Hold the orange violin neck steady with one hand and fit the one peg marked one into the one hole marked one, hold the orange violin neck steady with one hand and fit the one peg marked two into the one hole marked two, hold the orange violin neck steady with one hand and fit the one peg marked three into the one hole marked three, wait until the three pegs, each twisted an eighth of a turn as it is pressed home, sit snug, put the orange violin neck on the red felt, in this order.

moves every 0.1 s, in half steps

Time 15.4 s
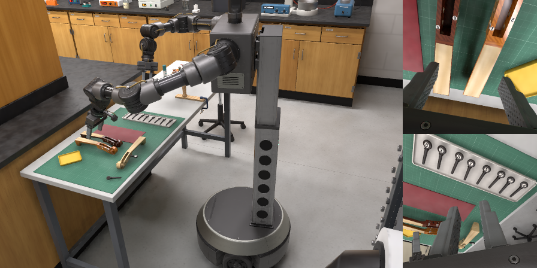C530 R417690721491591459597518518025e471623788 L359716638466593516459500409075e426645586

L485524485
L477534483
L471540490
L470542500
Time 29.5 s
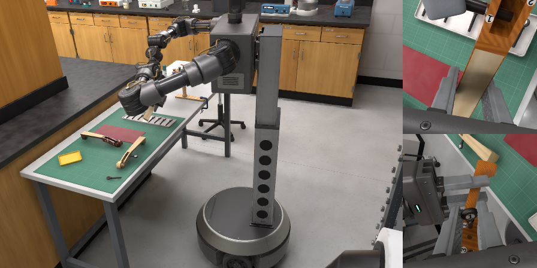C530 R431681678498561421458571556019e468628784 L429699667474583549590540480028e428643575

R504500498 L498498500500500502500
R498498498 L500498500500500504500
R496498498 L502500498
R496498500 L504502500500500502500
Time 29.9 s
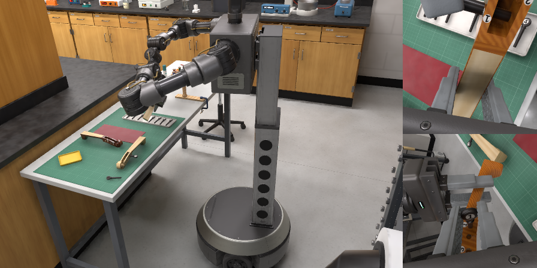C530 R431681678501558418456574551019e468629784 L429699667473582550589541480027e428644575

R496498500498502500514
R498498502498502500508
R500498500 L502500500
R504500500
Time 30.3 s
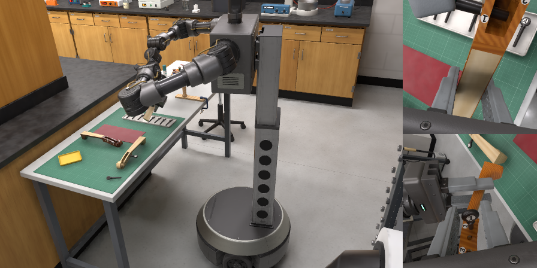C530 R430680678501557418456574551027e468629784 L429700668472582549589542480027e428644575

hold
hold
hold
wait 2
R500496504
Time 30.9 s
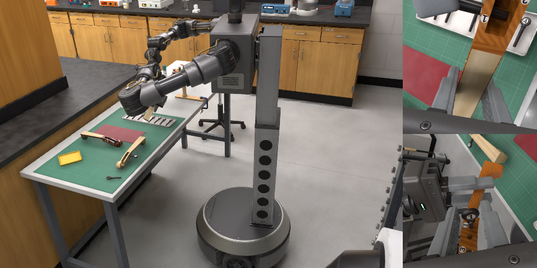C530 R431680678501557418456574551027e469629784 L429699667472582549589542480027e428644575

R499492510
R497484522
R494478530502502498497
R490480537504508492500
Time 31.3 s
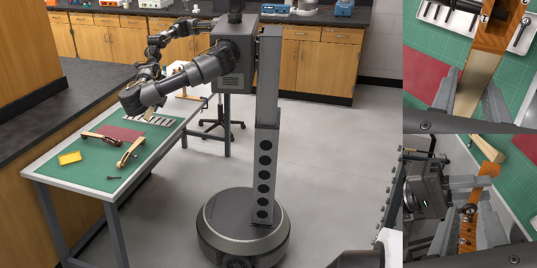C530 R430678682501557418457574552027e470627787 L429699667472582549588542480027e428644575

R488490539505516482500
R494510534508526469500
R498526528512538459500
R504540526513546451500
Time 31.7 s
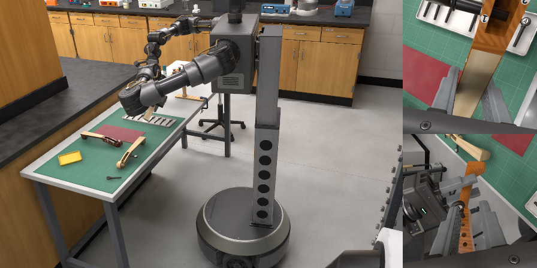C530 R428679689498562422483577562024e472626790 L429699667472582549589542480027e428644575

R508548526515550449500e502506502
R509550523515554449500
R509550523513556451500 L500496500
R509550523513556453500 L500486500502494496500
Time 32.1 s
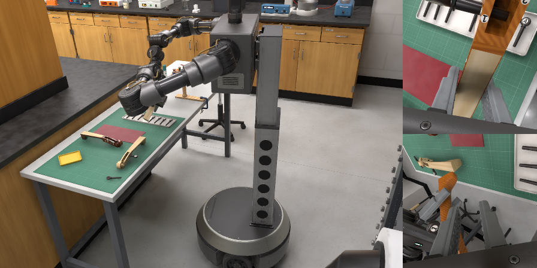C530 R430689694494571430535567565024e473629790 L429699667472582549589542480027e428644575

R507550524513558453500 L496472500504484492500e487458511
R507548524511560455500 L488460507507470484500e479434519
R509550523511562457500 L479454515511456477500e476418529
R510550525510564459500 L468468532512446473500e476434541
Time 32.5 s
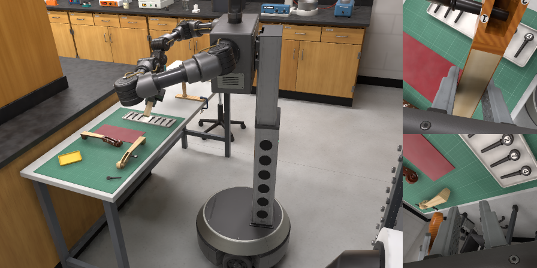C530 R431699699491579440578543545024e474633790 L427692669471583548595533500027e424632579

R510550525510566459500 L455488545514440471500e485464553
R510550525508566463500 L451518551512446473500
R507548524508566465500 L453534551513454479500
R507550522508564467500 L462534540509468485500
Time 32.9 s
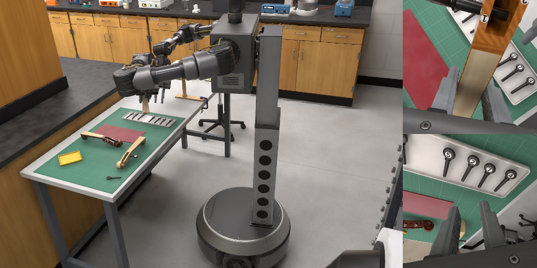C530 R433710704487586450598517504024e475638789 L417694679469585544591513539027e422630590

R505548518508560471500 L477526523506482492500
R507546510507548478500 L491514511504492498500
R504542504503536486500
R500532498502520492500
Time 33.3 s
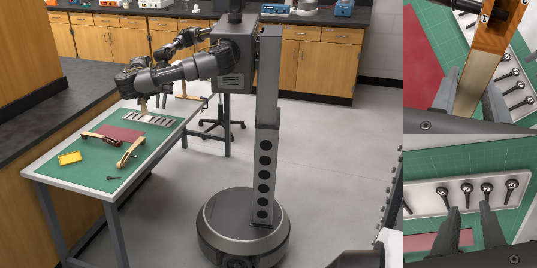C530 R434720707485590459595501469024e475644787 L414698682468584544588508547027e422634592

R498520498502508496500
R500510496
R500504498
hold
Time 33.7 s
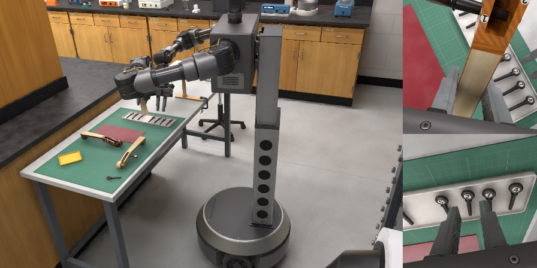C530 R434723706486591460594500466024e474646785 L414698682468584544588509547027e422634592

hold
R498506498
R496514494500502500500e496502492
R493526488
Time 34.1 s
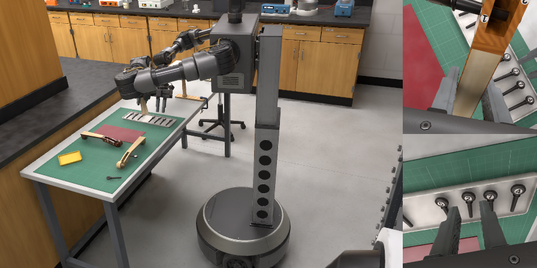C530 R433725705486591460594500465024e474646784 L414698682468584544588509547027e422634592

R491532485
R493536486
R495530488
R498522492
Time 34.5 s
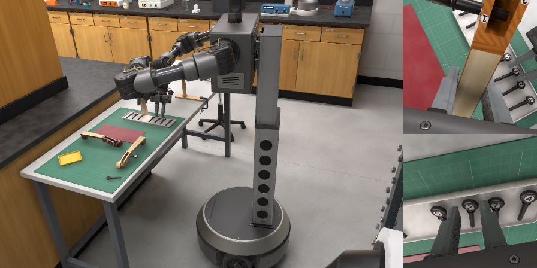C530 R432731703486591460594500465024e473650781 L414698682468584544588509547027e422634592

R498514494
hold
hold
hold
R500502498500500500496
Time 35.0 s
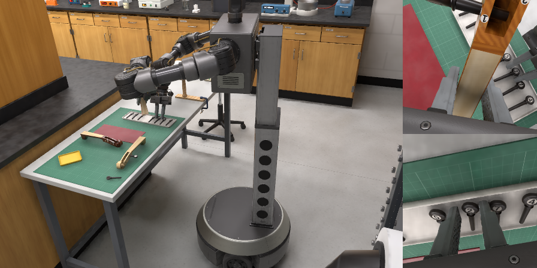C530 R432732702485591461594500465024e473651780 L414698682468584544588509547027e422634592

hold
hold
R500502498500500500496
hold
hold
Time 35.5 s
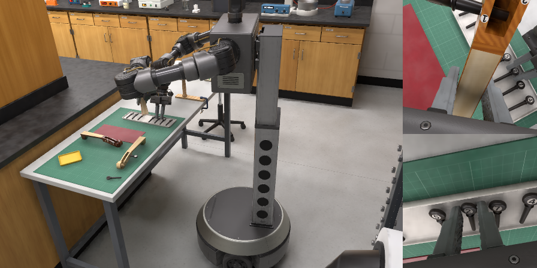C530 R432732702485591461594500465019e473651780 L414698682468584544588509547027e422634592

hold
R500502500500500500496
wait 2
R500494500
R500482500
R500460500500504502500
R500440500500510502500
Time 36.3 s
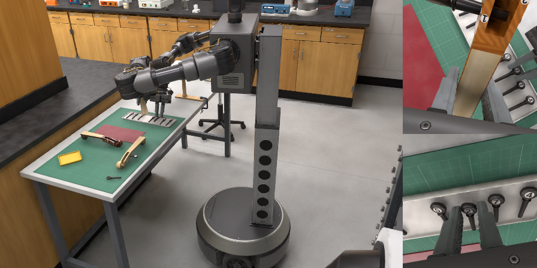C530 R432729702484591461593500464019e472649781 L414698682468584544588509547027e422634592

R500416502500520504500
R498396504500532508500e491442519
R498384506501542510500e485430513
R498376506499548512500e478420503
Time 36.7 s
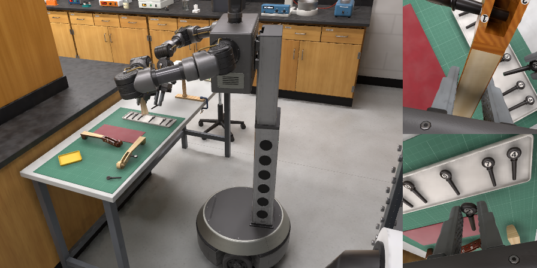C530 R431709703472590466583505445019e471639784 L414698682468584544588509547027e422634592

R496374506497550512500e473414492
R494376504495548514500e469380476
R490398501497540512500e466364466
R484424497497532510500e476388465
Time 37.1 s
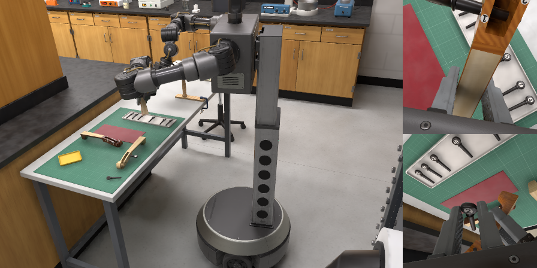C530 R430684704453585475560510421019e465616781 L414698682468584543588509547027e422634592

R480454493496520506500
R477480491498510502500
R482496493
R488500495
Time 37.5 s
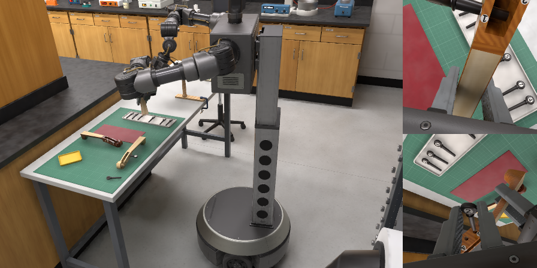C530 R426678702449583479552510415019e462608776 L414698682468584544588509547027e422634592

hold
R500500498
R500500500
hold
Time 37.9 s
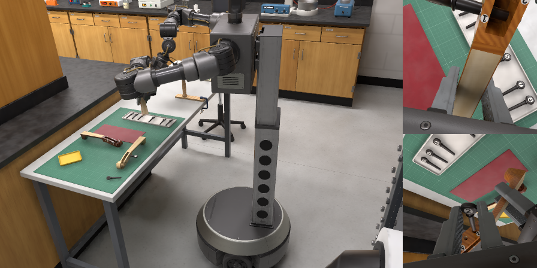C530 R425678702449583479552510415019e462608776 L414698682468584544588509547027e422634592

hold
R498500498
R496500496500502500500
R494500496
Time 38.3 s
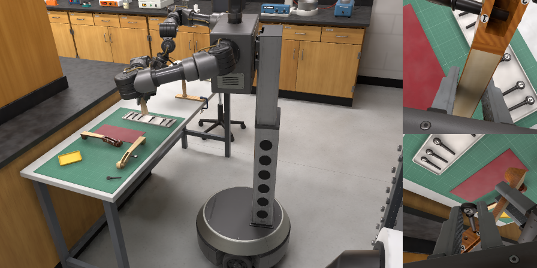C530 R425678702449583479551510415019e462608776 L414698682468584544588509547027e422634592

R492498496
R492498494
R492498494
R492498496
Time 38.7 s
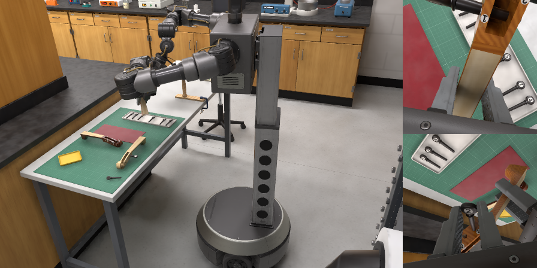C530 R423678701449583479551510415019e461608774 L414698682468584544588509547027e422634592

R494498496
hold
R498500498
hold
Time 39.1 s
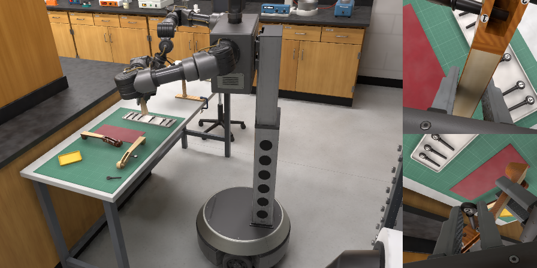C530 R422678700449583479551510415019e461609774 L414698682468584544588509547027e422634592

hold
R494498496500500498505
R487496491
R483496489
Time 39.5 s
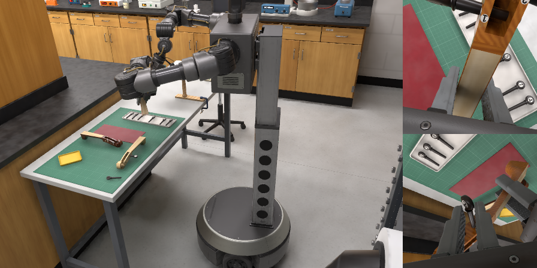C530 R421678700449584479551510415014e460608773 L414698682468584543588509547027e422634592

R488498493 L502498500498500502500
hold
hold
hold
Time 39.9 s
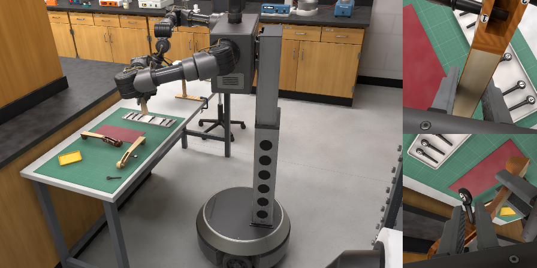C530 R419678699450584479551510415014e460609772 L414698682468584543588510547027e422634593

R500500500500500500520
hold
hold
hold
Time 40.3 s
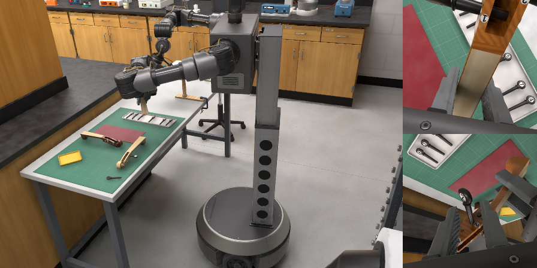C530 R419678698450584479551510415033e460609772 L414698682468584543588510547027e422634593

hold
hold
R500500500498500498500
R502500500492498496500
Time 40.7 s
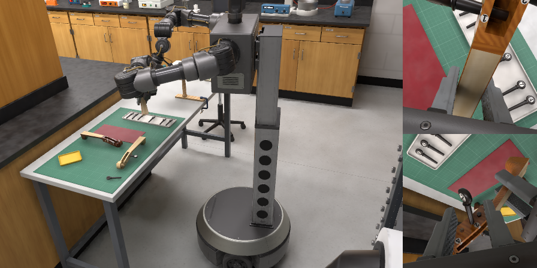C530 R419678698450584478551508415034e460609773 L414698682468584543588510547027e422634593

R502502502482496493500
R504504506473494490500
R502504508467492488500
R502504506463492486500
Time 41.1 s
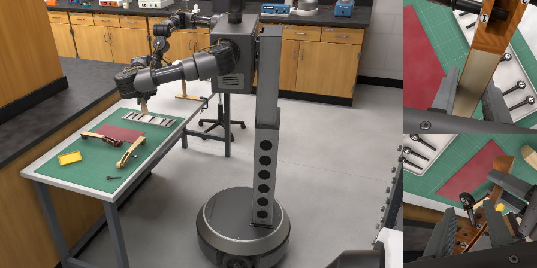C530 R419678699458582460555488417034e467616783 L414698682468584543588510547027e422634593

R504504502463492486500
R504504500463492484500
R504504500463492484500
R506506500463494484500
